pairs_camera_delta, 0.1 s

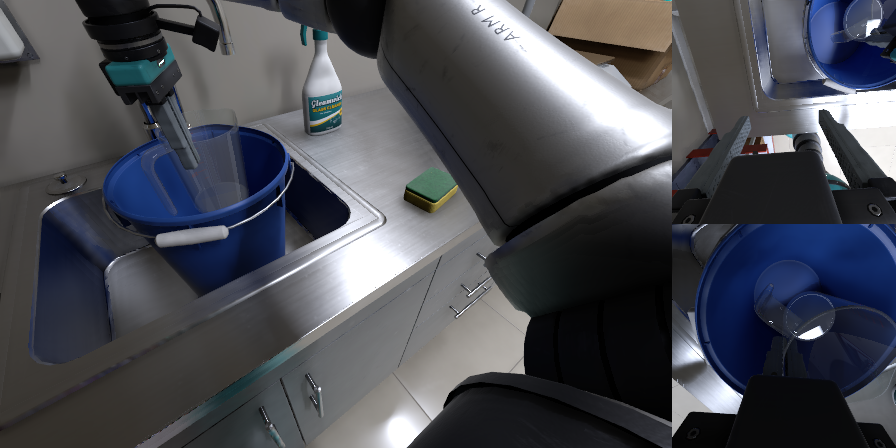R -215 -97 416, 4 68 74, -4 -73 68, 3. L -313 -97 179, 0 73 68, 81 -40 42, 80. Camera 1245, 0 -73 -68

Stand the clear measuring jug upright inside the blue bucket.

R: position x=-1 y=+40 z=+38 rotation rx=+0.0 ry=+0.0 rz=+0.0 grip=-3 | L: position x=+0 y=+0 z=+0
